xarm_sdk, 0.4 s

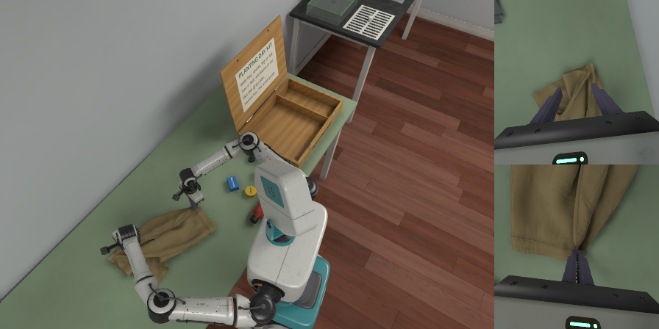R 537 -172 27, 0 0 -100, 90 -44 0, 3. L 652 191 141, 28 3 -96, 88 -41 24, 74. Base. Camera -30 551 1621, 22 -54 -81, -92 -38 0
right.set_servo_cartesian([537.5, -171.7, 27.3, 179.8, 0.0, 64.1])
right.set_gripper_position(22)
left.set_servo_cartesian([652.1, 190.9, 140.7, 165.8, -8.0, 66.8])
left.set_gripper_position(491)
base.move(0.0, 0.0, 0.0)

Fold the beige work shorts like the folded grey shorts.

right.set_servo_cartesian([537.7, -171.7, 26.9, 179.8, 0.0, 64.1])
right.set_gripper_position(19)
left.set_servo_cartesian([674.5, 184.8, 117.3, 167.1, -16.5, 52.5])
left.set_gripper_position(338)
